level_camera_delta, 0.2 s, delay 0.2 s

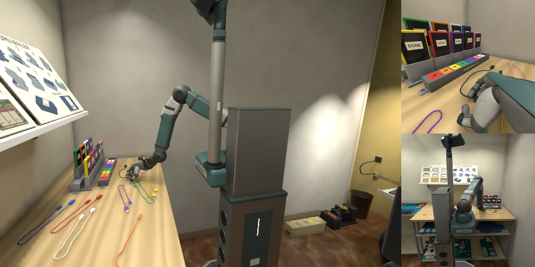R -398 493 1030, -51 77 -39, -60 0 80, 9, tips 18 30 107, 18 64 108, 6 44 72. Base. Camera 501, 1 20 98, 100 -3 0

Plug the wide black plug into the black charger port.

R503494502500500500506t500496499i500504500m500500502 B500500500
